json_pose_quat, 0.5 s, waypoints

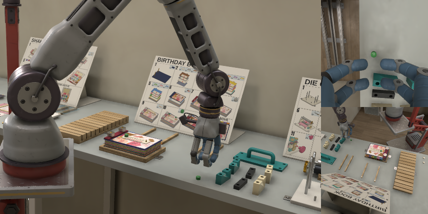R 767 55 55, 0 1 -100, 58 81 1, 19, tips 19 -18 131, 18 17 131, -18 17 131, -18 -17 130. Base. Camera 376 -1099 557, 20 94 -27, 98 -19 6
{"arm": {"position": [0.767, 0.055, 0.055], "rotation": [0.001, 0.306, 0.952, 0.004], "gripper": 0.019, "thumb": [0.019, -0.018, 0.131], "index": [0.018, 0.017, 0.131], "middle": [-0.018, 0.017, 0.131], "ring": [-0.018, -0.017, 0.130]}, "base": [0.000, 0.000, 0.000]}

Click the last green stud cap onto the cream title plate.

{"arm": {"position": [0.773, 0.048, 0.041], "rotation": [0.003, 0.306, 0.952, 0.002], "middle": [-0.018, 0.017, 0.130]}}
